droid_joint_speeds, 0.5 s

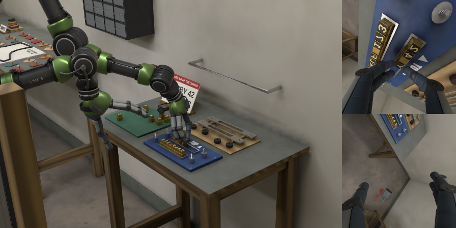R joints 2 -31 135 0 -102 0, 361 -231 229, 67 -2 -74, 74 -2 67, 126, tips 0 -75 146, 12 74 147, -12 74 147. L joints -19 14 62 -26 -55 -88, 575 50 40, 13 -37 -92, 58 78 -23, 17, tips 0 17 145, 12 -17 147, -12 -15 146. Torso joints 825. Base. Camera 348 -1615 888, 10 91 -41, 99 -13 -4

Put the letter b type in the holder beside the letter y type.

[0.00, 0.00, 0.00, 0.00, 0.00, 0.00, 0.00, 0.000, 0.000, 0.000, 0.000, 0.000, 0.000, 0.000, 0.000, 0.000, 0.31, -0.30, 0.54, 0.21, -0.06, -0.44, 0.86, 0.000, 0.000, 0.000, 0.000, 0.000, 0.000, 0.000, -0.002, 0.001, 0.000, 0.000, 0.000, 0.000]
